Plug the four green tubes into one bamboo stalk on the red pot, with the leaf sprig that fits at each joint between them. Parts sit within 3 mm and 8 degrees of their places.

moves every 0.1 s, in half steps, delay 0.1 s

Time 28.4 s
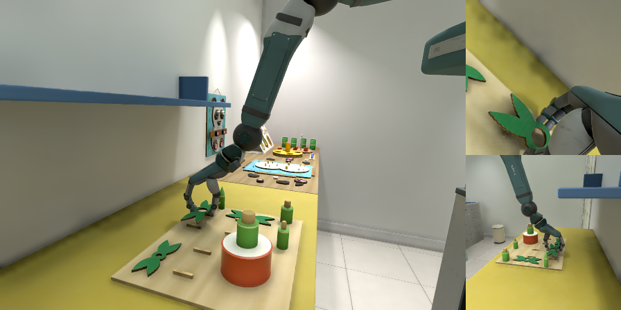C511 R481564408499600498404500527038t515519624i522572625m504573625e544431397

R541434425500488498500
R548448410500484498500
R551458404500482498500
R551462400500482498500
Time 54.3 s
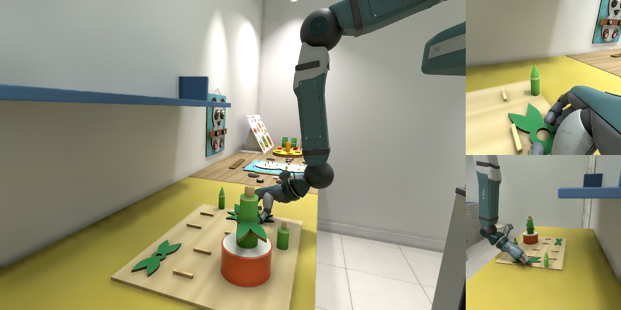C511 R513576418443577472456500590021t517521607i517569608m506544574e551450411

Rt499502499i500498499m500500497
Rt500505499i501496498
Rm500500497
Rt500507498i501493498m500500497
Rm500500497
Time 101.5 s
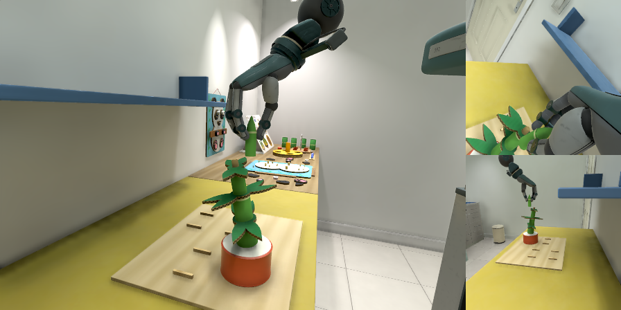C511 R509507358500600500401500487012t515532625i524559625m506559626e564371369

R490498497503498494500
R482498494503496492500
R478498494505494488500
R474498494505494486500
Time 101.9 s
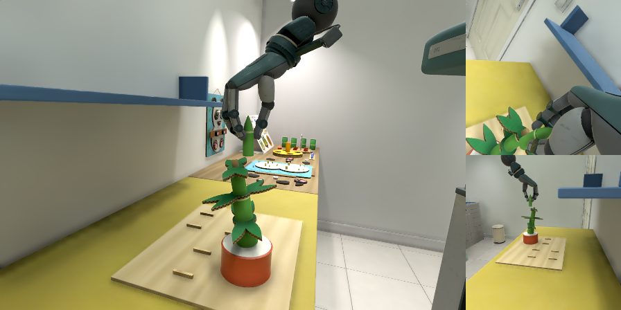C511 R506507357504600502401505485012t515532625i524559625m506559626e563371369

R475500492505494486500
R475502492505494486500
R477502492505494488500
R480500494503496492500
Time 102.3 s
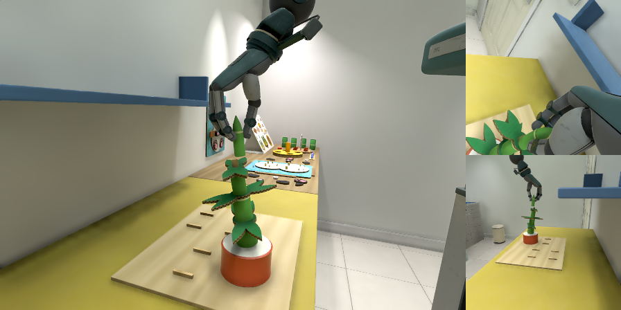C511 R502507356513599506403514481012t515532625i524559625m506559626e562373368

R488502497503496494500
R494500497
hold
hold
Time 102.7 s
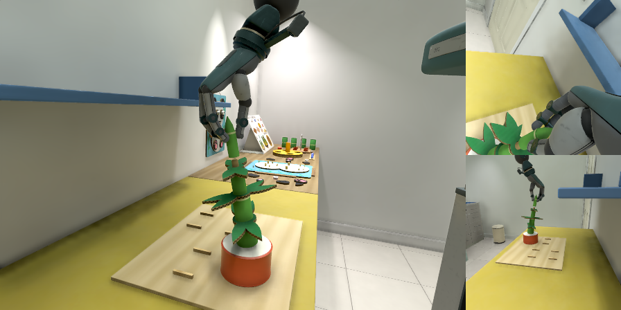C511 R499507355518598508404519478012t515532625i524559625m506559626e561374368

hold
R500504502
R502508502500502500500
R502512502
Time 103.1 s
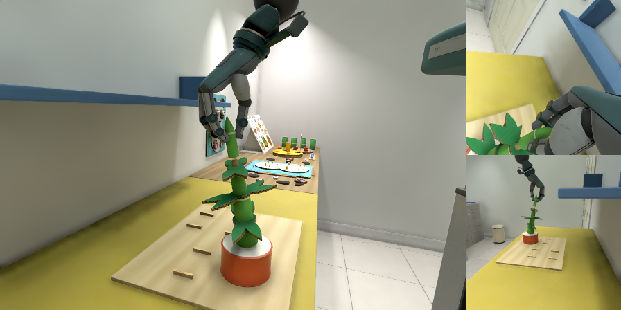C511 R499508355518598508404519478012t515532625i524559625m506559626e561374368

R504514502
R506514503
R508514503500500502500
R510508503500500504500
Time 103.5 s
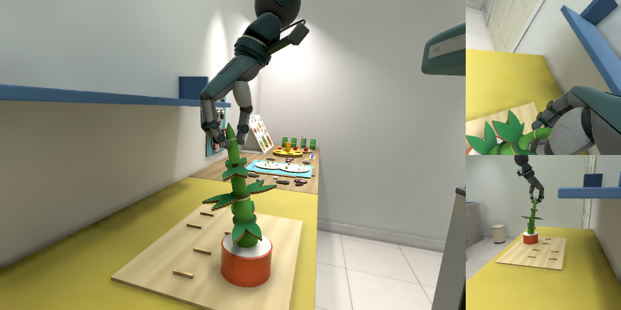C511 R500511356517598508404519479011t515532625i524559625m506559626e559376368

R512504503499500506500t499514495m500491496
R514502503499502508500t500516495i498492498
R512502503497502508500t500517494i498492497m500490495
R512502503499502506500t500519494i498491497m499489495
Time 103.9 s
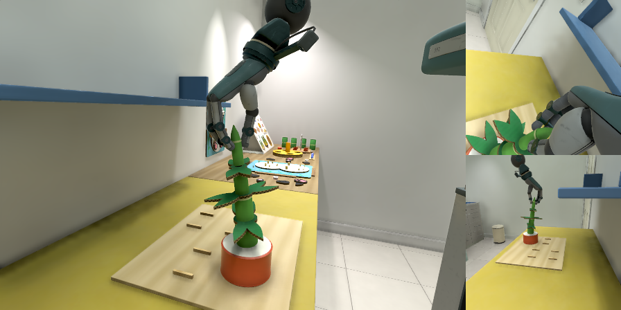C511 R502511356513599507403514479011t515532624i524558625m506559626e560376368

R512502503499500506500
R512502503499500506500
R512502503499500508500t501519494
R512502503497502508500
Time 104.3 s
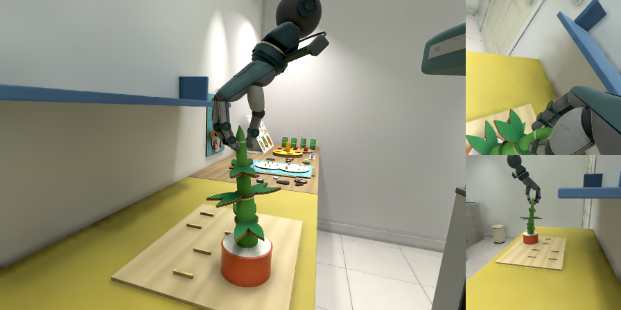C511 R505512357507600506402509480011t514532624i524558625m505558626e560375368

R512502501497502506500
R512502501499500506500
R512502503499500506500
R512504503499502506500
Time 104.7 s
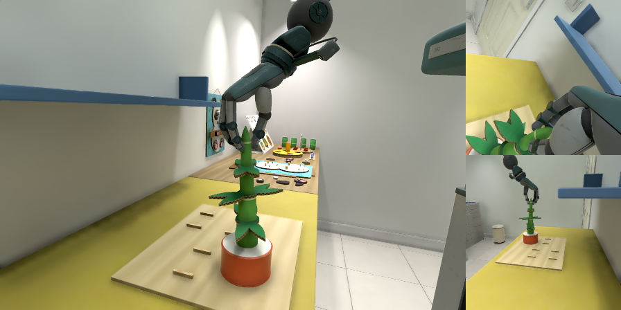C511 R507512357503600505402504480011t514533624i524558625m505558626e561374368

R512504503497502508500
R512504503
R510502503499500506500
hold
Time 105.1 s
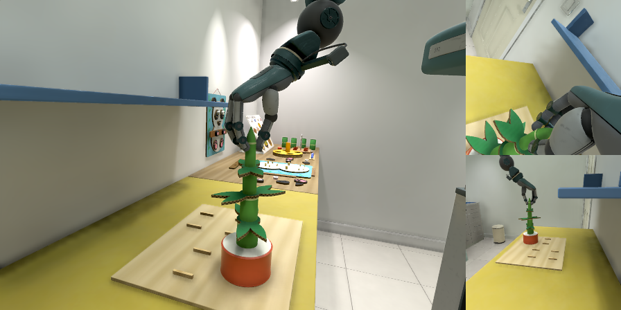C511 R509512358499600504402500481011t514533624i524558625m505558626e561375368

hold
hold
R500506500
R500510500t503519494
R500512500
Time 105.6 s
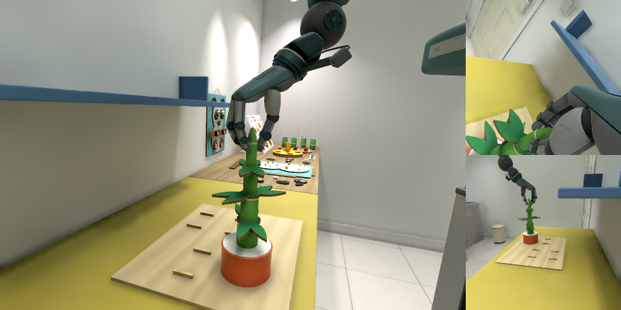C511 R509512358497600503402498481011t514533624i524558625m505558626e560375368

R500514500
hold
hold
R500506500
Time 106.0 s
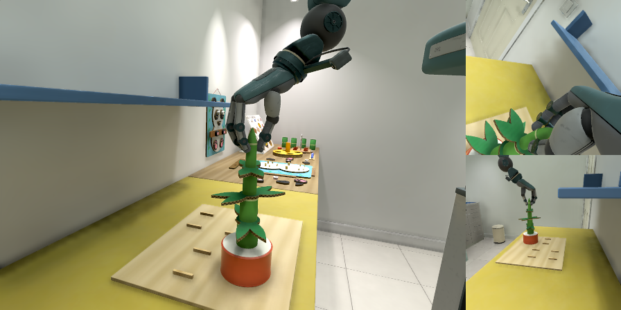C511 R509513358497600503402498481011t514533624i524558625m505558626e560375368

R500502500
R500502500
hold
hold
Rt502515495i499493497m501492496
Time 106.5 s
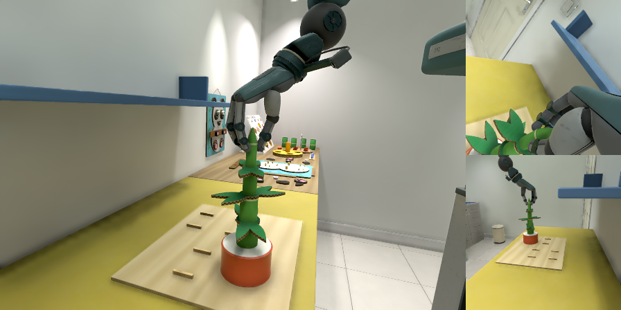C511 R509513358497600503402498481012t514532625i524558625m506559626e560375368

Rt501511497i499495498m500494497
Rt500504499i499498499m500498499
Rt500499500i500501500m499501500
Rt500497500i500503500m499503500
Rt500495500i500505500m499505500
Rt501488499i500515500m500514499
Rt501491499i500512500m501512499
